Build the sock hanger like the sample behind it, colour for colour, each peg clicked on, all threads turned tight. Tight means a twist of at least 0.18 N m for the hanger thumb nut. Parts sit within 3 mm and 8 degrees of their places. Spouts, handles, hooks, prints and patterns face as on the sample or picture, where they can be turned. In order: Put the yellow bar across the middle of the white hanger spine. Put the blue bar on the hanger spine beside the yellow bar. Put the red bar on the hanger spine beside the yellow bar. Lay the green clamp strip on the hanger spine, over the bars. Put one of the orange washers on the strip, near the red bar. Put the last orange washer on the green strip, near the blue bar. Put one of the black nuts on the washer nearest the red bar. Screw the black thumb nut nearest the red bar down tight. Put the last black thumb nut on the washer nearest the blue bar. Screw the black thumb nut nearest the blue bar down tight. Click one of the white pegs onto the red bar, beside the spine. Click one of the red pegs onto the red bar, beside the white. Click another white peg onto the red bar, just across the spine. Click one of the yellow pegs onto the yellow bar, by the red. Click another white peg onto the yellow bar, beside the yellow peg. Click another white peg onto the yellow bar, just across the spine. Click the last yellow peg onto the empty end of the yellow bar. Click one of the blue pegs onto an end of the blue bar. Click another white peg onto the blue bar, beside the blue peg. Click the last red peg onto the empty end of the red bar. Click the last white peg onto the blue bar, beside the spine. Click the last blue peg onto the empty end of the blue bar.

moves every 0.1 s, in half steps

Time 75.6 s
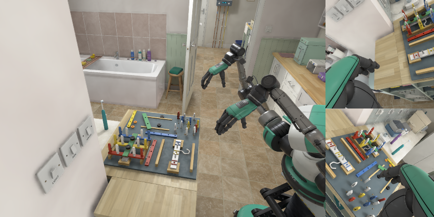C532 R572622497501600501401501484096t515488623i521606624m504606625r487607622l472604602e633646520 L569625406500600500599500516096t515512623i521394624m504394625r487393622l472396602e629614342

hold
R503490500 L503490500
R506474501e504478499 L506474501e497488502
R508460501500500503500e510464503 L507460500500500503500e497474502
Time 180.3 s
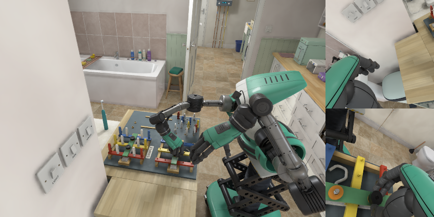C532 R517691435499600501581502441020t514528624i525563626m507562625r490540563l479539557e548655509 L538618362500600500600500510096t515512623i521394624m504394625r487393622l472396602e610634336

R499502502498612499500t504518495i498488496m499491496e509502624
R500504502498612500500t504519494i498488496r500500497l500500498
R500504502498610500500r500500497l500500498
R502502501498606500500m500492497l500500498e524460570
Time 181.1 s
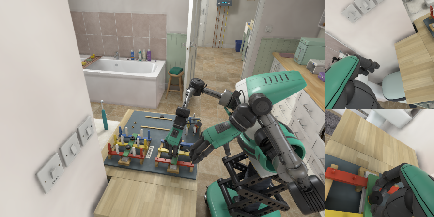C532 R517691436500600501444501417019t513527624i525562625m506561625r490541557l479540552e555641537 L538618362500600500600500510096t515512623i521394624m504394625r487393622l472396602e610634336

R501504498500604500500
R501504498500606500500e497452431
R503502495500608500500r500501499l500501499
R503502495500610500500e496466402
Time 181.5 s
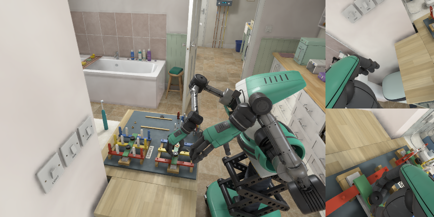C532 R517691436501600500402501480019t513527624i525562625m506561625r490542556l478541551e555632526 L538618362500600500600500510096t515512623i521394624m504394625r487393622l472396602e610634336

R501502496502612500500
R501502496502612500500
R502502493502610500500t507519495r500501500e502506394
R500502494502610500500t503509498i499495498m500496498
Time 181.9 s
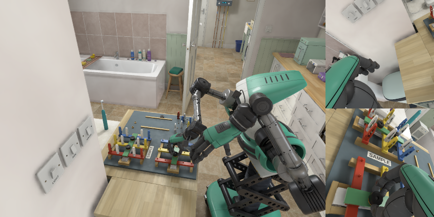C532 R517691437500600500413501549019t513527624i525562625m506561625r490542556l478542551e555630505 L538618362500600500600500510096t515512623i521394624m504394625r487393622l472396602e610634336

R500502494502610500500t500499500i500499500m500499500r500499500e495552408 Le498500500
R501502496502586500500t500499500i500501500m500501500r500499500
R501500496500548500500t501498500i500501500
R501498498500492500500t501498500i500502500m500500499e504486499
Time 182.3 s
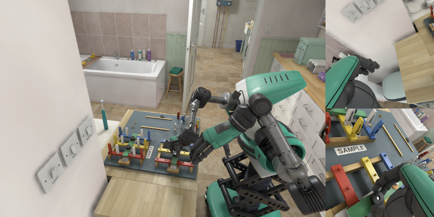C532 R517691436500600500463500593023t513526624i525563626m506564626r490542556l478542551e554637491 L538618362500600500600500510096t515512623i521394624m504394625r487393622l472396602e610634336

R502496500500434500500t500496500i500504500m500501499
R502496500500400502500t501496500i499507500m500506499r500500503l500499501
R500498500500390502500t501498500m500507499r500499504l501498505e495476588
R500500500500388500500m500505500r500498508l500498504
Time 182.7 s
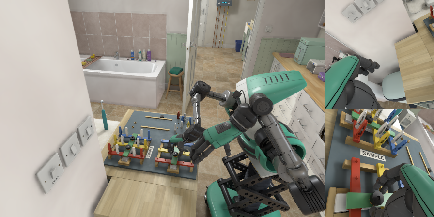C532 R517691436500600501423499564032t513522624i524569626m506569625r490542557l478541551e554632505 L538618362500600500600500510096t515512623i521394624m504394625r487393622l472396602e610634336

R500500500500388500500m500501501r500499506l501498506
R502500501500390500500t501501501
R500498502500390500500t501501500r500500502l501500504
R500498500500392500500r500500502l500500502
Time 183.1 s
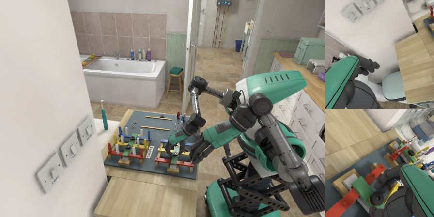C532 R518691436500600501403500477034t515523624i524571626m506571626r490540564l479539558e554635526 L538618362500600500600500510096t515512623i521394624m504394625r487393622l472396602e610634336

R500500500500394500500e508538572
R498500500500396498500
R496500501500400498500
R496500501498404499500
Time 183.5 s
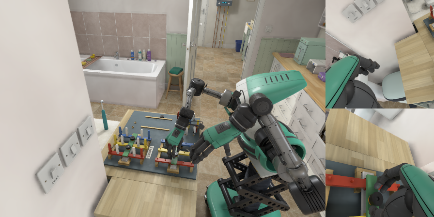C532 R518691435499600502446501416033t515523624i524571626m506571626r490540566l479539559e554644537 L538618362500600500600500510096t515512623i521394624m504394625r487393622l472396602e610634336

R498500500498404499500e487544491
R498500500500404498500
R500500500500398500500e478536444
R500500500500392500500
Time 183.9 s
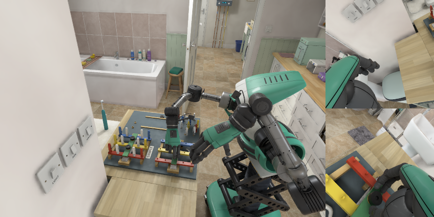C532 R517691436500600501515501401033t515523624i524571626m506571626r490540566l479539559e551653531 L538618362500600500600500510096t515512623i521394624m504394625r487393622l472396602e610634336

R500500500500388500500
R502502500502388500500t500501501i500497500m500497500e487506382
R502502500502388500500t500504501i500494500m500495500
R502500500502394500500t500504500i500494500m500494500
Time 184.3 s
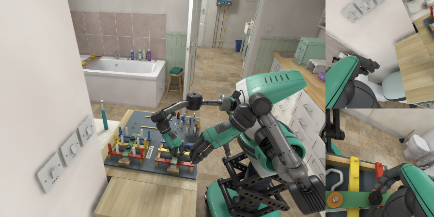C532 R517691436500600500583500444029t515524625i524568626m506569626r490540566l479539559e548655508 L538618362500600500600500510096t515512623i521394624m504394625r487393622l472396602e610634336

R502500500502430500500t500506500i500494500m500494500
R502498500502472501500t500503500i500494500m500494500
Rt500501500i500498500m500494500
Rm500494499
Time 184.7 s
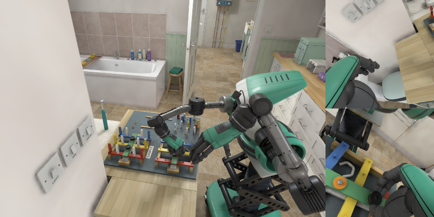C532 R518691435500600500596500473022t515526625i524564626m506562626r490540566l479539559e550654496 L538618362500600500600500510096t515512623i521394624m504394625r487393622l472396602e610634336

Rt501510497i499494498m500497498
Rt501517496i499491498m500495497r500500497l501500498
R499500502500516500500t502524492i498488496m500492495
R499500502500552500500t503528491i497485495m500489495r500500497l501500497e488504567
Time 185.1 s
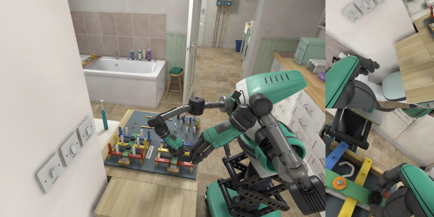C532 R518691435500600501596500471020t515527625i524563626m506561625r490540564l479539558e549654498 L538618362500600500600500510096t515512623i521394624m504394625r487393622l472396602e610634336

R499502502500580500500r500500497l501500497
R500502502500590500500t505530489i497483494m499487494
R500504502500592500500t506534486i497481493m499485493r500500497l500500498e505502608
R500504502498592500500t507537484i497480492m499483492r500500497l500500498
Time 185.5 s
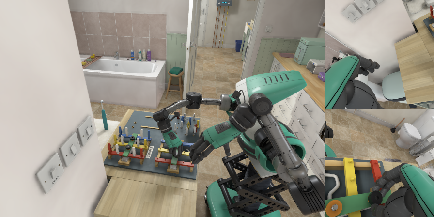C532 R517691435500600501559501419018t513529624i525563626m506561625r491540561l479539555e548655519 L538618362500600500600500510096t515512623i521394624m504394625r487393622l472396602e610634336

R502504501498592500500i496480492l500500498
R502504500498592500500r499501497l500501498e521476575
R502504500500592500500t510536484
R502504500500592500500
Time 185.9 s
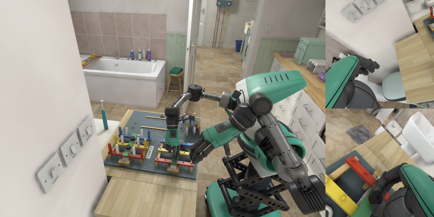C532 R517691436500600501503501400017t512529624i525562626m506561625r490541558l479540553e552650535 L538618362500600500600500510096t515512623i521394624m504394625r487393622l472396602e610634336

R504504499498584500500i496480492r500501499l500501499e519448528
R503504497498570500500
R501502498500558500500
R503502497500554500500t510537484r500502499l500501499
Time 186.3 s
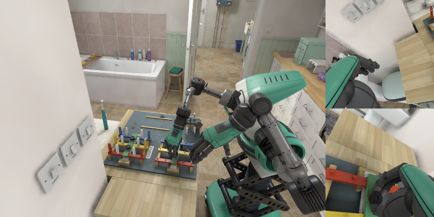C532 R517692436500600501445500417018t512529624i524562626m506560625r490542557l478541551e555641538 L538618362500600500600500510096t515512623i521394624m504394625r487393622l472396602e610634336

R503502497500554500500
R503504497500554500500
R503504495500554500500e499474471
R501502496500554500500
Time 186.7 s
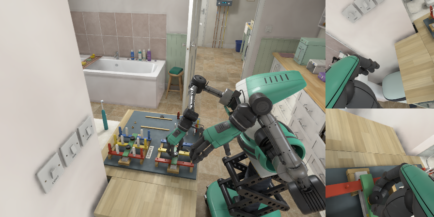C532 R517692436500600500420500440018t512529624i524562626m506561625r490543556l478542551e555636534 L538618362500600500600500510096t515512623i521394624m504394625r487393622l472396602e610634336

R501504496500554500500t512537483i496480492
R501504496500554500500e497478455
R501504498502554500500
R501504498502554500500t515537483
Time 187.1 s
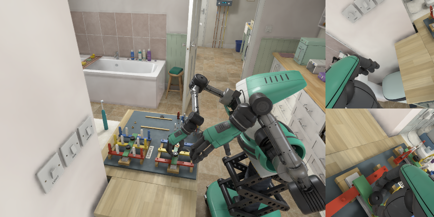C532 R517692436500600500402500480017t510529624i524561625m506561625r490543556l478542551e555631526 L538618362500600500600500510096t515512623i521394624m504394625r487393622l472396602e610634336

R501504496502548500500
R501502498500536500500t517537483
R501502498500524500500
R498500500500490500500t520537483m499482491
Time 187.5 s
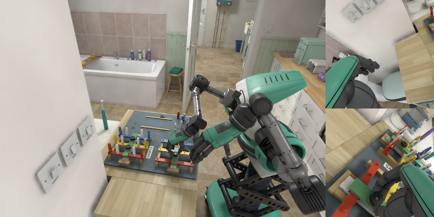C532 R517692436500600500400500505017t508529624i524561625m506562625r490543556l478542551e554630519 L538618362500600500600500510096t515512623i521394624m504394625r487393622l472396602e610634336

hold
hold
hold
hold
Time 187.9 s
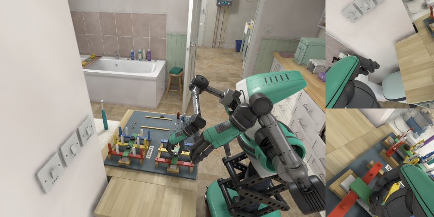C532 R517692436500600500400500498018t516528625i524561625m507562625r490543556l478542551e554631522 L538618362500600500600500510096t515512623i521394624m504394625r487393622l472396602e610634336

R500500498500494500500t506521494i498490497m499490496
R501500498500486500500t499500500i500500501m500499500
R501500498500484500500t500499500i500501500m500501500
R501496498500486500500t500499500i500502500m500502500
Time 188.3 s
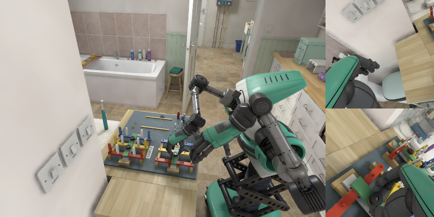C532 R517691436500600500401500489022t515525625i525563626m507563626r490543556l478542551e554632523 L538618362500600500600500510096t515512623i521394624m504394625r487393622l472396602e610634336

R501480498500486500500t500499499i500502499m500502499
R500464498500486500500t500498499i500503499m500502499e509484512
R500470500t500494499i500508499m500508499r500498504l500499503e508486506
Rt500495500i499508500m500508500
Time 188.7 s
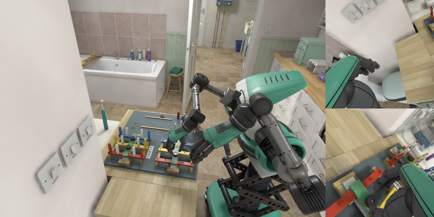C532 R518686436500600500402500481032t515522624i525568625m507569625r490542558l478541552e556630525 L538618362500600500600500510096t515512623i521394624m504394625r487393622l472396602e610634336

Rt500497500r500498507l501498506
Rl501499503
R499498502i500502500m499501500
R498490515500502500500r500500502l500500502
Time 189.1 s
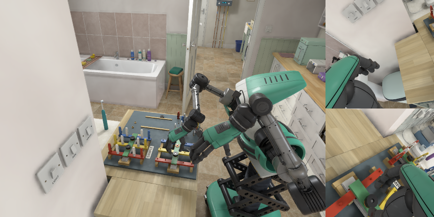C532 R517686436500600500402500481037t515520624i524572625m507573625r490541563l479540556e556630526 L538618362500600500600500510096t515512623i521394624m504394625r487393622l472396602e610634336

R496484532500504500500i500501500r500500502
R492490560500510500500r500500502
R486500584500514500500r500500502l500500502e520500563
R484508599500514500500
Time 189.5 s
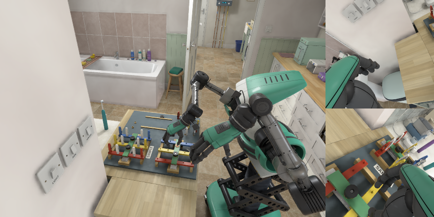C532 R515685450500600500401500489038t515520624i524573625m506573625r490541566l478540559e558630535 L538618362500600500600500510096t515512623i521394624m504394625r487393622l472396602e610634336

R485510603500514500500
R485512605502516500500
R483510603502516500500e536518569
R483510603502516500500e542516568
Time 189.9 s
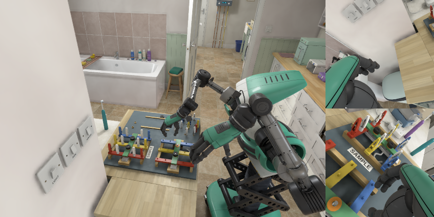C532 R511687472500600500400500500038t515520624i524573625m506573625r490541566l478540559e565634552 L538618362500600500600500510096t515512623i521394624m504394625r487393622l472396602e610634336

R483508603502516500500e542518562
R483508603502516500500e543520557
R483508603500516500500
R485510603500516500500
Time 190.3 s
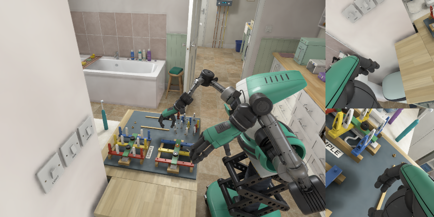C532 R507689495500600500401500512038t515520624i524573625m506573625r490541566l478540559e575639565 L538618362500600500600500510096t515512623i521394624m504394625r487393622l472396602e610633336

R485510603502516500500
R483510603502516500500
R483510603500516500500
R483510603500516500500e542524529
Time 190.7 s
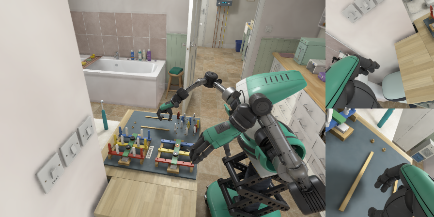C532 R504691514500600500403500522038t515520624i524573625m506573625r490541566l478540559e585646574 L538618362500600500600500510096t515512623i521394624m504394625r487393622l472396602e610634336

R483508603502516500500e539520525
R485510597502516500500e534520520
R487512586500514500500e528516514
R491518562500510500500
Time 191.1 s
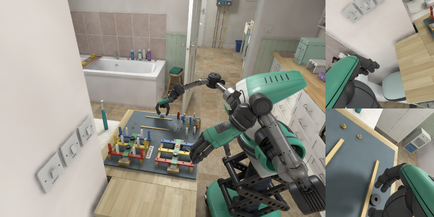C532 R500694536501600500406501534038t515520624i524573625m506573625r490541566l478540559e593650579 L538618362500600500600500510096t515512623i521394624m504394625r487393622l472396602e610634336

R494520534
R498514515502502500500
hold
hold
